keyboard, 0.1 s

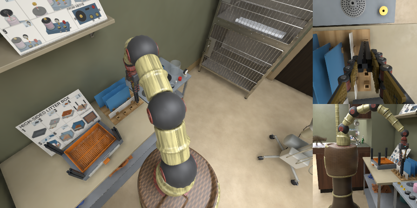R -162 861 736, -1 100 0, 72 1 -69, 25. Base. Camera 1075, 0 82 57, 100 0 0

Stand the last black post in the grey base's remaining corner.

> a7 r9 s6 x25
